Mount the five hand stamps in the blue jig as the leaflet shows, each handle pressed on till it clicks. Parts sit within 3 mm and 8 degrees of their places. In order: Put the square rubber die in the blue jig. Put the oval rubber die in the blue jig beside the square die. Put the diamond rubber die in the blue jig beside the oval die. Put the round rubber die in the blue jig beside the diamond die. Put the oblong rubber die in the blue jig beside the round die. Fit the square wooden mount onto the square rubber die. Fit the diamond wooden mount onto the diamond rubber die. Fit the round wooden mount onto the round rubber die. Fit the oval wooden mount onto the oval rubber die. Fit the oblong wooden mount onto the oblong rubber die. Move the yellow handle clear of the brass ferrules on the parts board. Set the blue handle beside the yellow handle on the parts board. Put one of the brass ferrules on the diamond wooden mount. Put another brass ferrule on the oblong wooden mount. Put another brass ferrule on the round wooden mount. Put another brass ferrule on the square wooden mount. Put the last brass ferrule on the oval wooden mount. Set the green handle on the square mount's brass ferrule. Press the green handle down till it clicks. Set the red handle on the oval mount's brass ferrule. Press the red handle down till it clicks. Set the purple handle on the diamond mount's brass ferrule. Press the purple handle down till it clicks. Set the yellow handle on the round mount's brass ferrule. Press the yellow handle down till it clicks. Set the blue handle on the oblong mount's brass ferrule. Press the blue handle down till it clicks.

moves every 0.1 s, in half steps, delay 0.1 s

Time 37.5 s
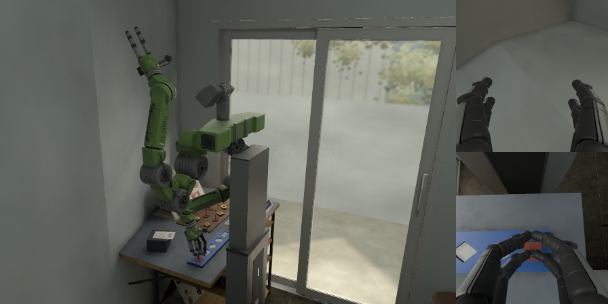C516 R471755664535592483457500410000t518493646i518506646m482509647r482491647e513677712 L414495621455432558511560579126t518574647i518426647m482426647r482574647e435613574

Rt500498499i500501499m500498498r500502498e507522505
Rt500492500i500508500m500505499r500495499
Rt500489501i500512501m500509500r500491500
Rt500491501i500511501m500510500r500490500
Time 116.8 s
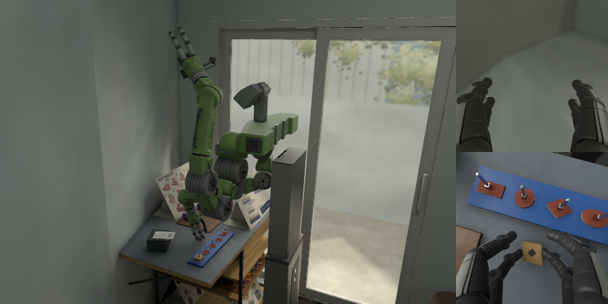C516 R469757716538592496489500401048t518468647i518532647m482523650r482477650e516679701 L457495602453432556508560580126t518574647i518426647m482426647r482574647e481613555

R542440468499446498500
R547446465499444498500
R555464457499446498500
R559484453499452498500
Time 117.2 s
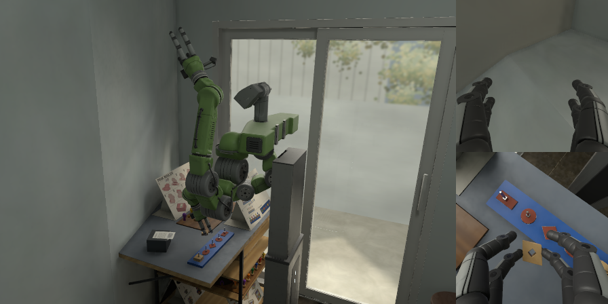C516 R477745709536593511527500404048t518468647i518532647m482523650r482477650e529678695 L457495601453432556508560580126t518574647i518426647m482426647r482574647e481613555

R553506458499468498500
R540520469499486498500
R523518484
R509508496499500498500
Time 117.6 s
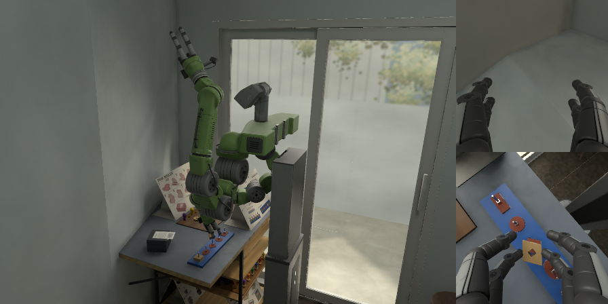C516 R487747701534592518545501411048t518468647i518532647m482523650r482477650e541679693 L458495601453432556508560580126t518574647i518426647m482426647r482574647e481613555

hold
hold
hold
R502502499
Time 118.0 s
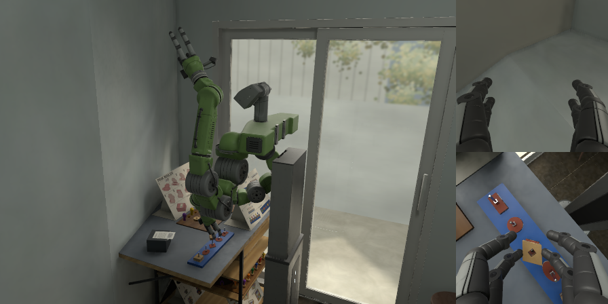C516 R487747701535592517545500411048t518468647i518532647m482523650r482477650e542680692 L457495601453432556508560580126t518574647i518426647m482426647r482574647e481613555

R499504498
R500508500
R501510502
R503510501
